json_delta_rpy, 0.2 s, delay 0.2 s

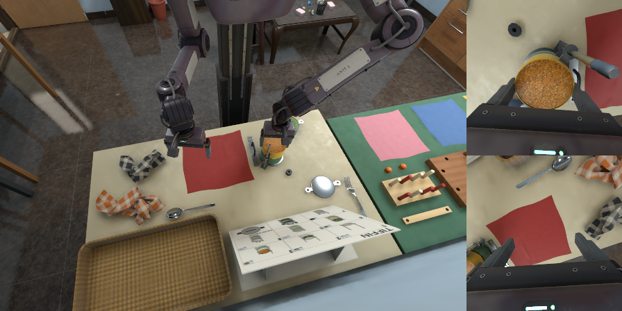R 354 -267 203, 0 0 -100, -32 -95 0, 110. L 317 65 87, 0 0 -100, -27 -96 0, 95. Base. Camera 762 -223 844, -49 13 -86, 24 97 1

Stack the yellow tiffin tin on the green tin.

{"right": {"position": {"x": 0.1, "y": 0.3, "z": 0.1}}, "left": {"position": {"x": 2.2, "y": 6.3, "z": -0.1}, "rotation": {"roll": -0.2, "pitch": 0.1, "yaw": -2.6}, "grip": 0.77}}
